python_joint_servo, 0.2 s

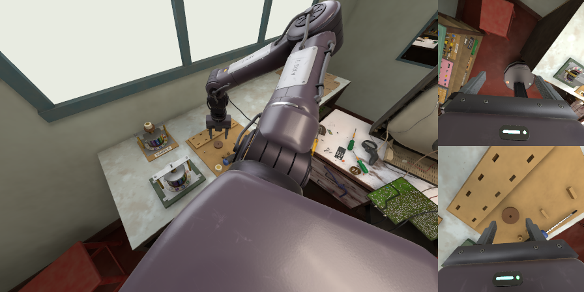R joints 7 114 -39 110 -54 13 -13, 315 -520 75, 0 1 -100, -89 -46 0, 64. L joints 147 25 -133 94 -75 48 146, 494 179 336, 0 0 -100, 0 -100 0, 110. Torso joints 725. Base. Head -63 50. Camera 89 -71 611, 28 -57 -77, -89 -45 0
right.servo_j([0.126, 1.994, -0.673, 1.915, -0.937, 0.235, -0.230])
right.gripper.move(0.064)
left.servo_j([2.558, 0.443, -2.318, 1.648, -1.312, 0.838, 2.547])
left.gripper.move(0.110)
torso.move(0.725)
base.move(0.000, 0.000, 0.000)
head.move(-1.106, 0.880)

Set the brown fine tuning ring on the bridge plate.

right.servo_j([0.090, 1.935, -0.686, 1.891, -0.903, 0.173, -0.237])
left.servo_j([2.559, 0.443, -2.317, 1.651, -1.312, 0.837, 2.548])
head.move(-1.105, 0.879)
